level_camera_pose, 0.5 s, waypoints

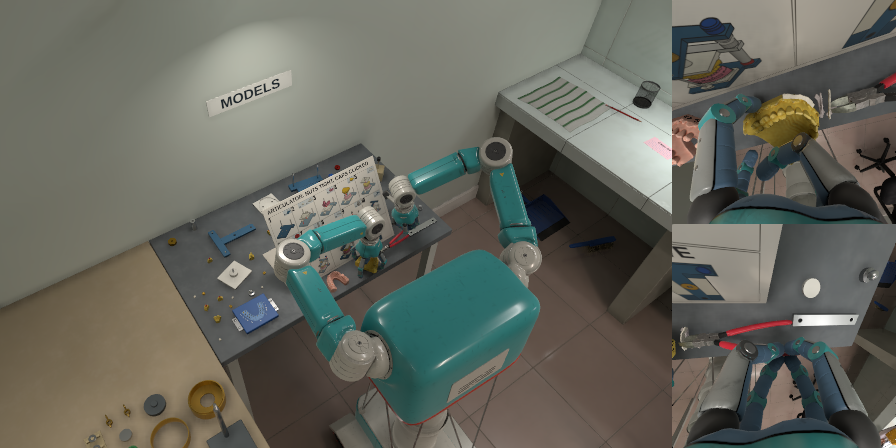R 259 1396 1163, 19 97 13, 98 -17 -12, 5, tips 0 -9 121, 10 0 122, 0 9 122, -8 0 122. L 128 1445 1051, 3 100 2, 45 -3 89, 19, tips 0 -24 85, 41 0 124, 0 -56 123, -40 0 123. Base. Camera 1474, 1 77 64, 100 -2 0
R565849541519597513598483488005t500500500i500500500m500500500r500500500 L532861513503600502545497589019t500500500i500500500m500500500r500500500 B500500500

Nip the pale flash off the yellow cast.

R565849541518597513598483488000t500526477i462500460m500463461r538500459 L531861513502600500574498567019i489500499r511500498
